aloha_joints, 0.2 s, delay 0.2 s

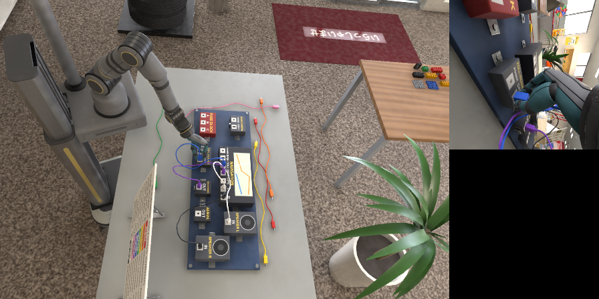R joints 46 32 5 132 28 -38 -64, 335 -319 56, -22 -56 -80, 93 -37 1, 7, tips 11 27 104, 13 55 106, 6 38 52. Torso joints 580. Base. Camera 72 -900 1184, 29 44 -85, 91 -39 11
[0.797, 0.567, 0.089, 2.313, 0.480, -0.663, -1.110, 0.09, 0.011, 0.027, 0.104, 0.013, 0.055, 0.106, 0.006, 0.038, 0.052, 0.580, 0.000, 0.000, 0.000]

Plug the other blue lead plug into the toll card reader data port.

[0.798, 0.568, 0.089, 2.311, 0.480, -0.660, -1.110, 0.14, 0.011, 0.024, 0.103, 0.012, 0.058, 0.105, 0.006, 0.038, 0.052, 0.581, 0.000, 0.000, 0.000]
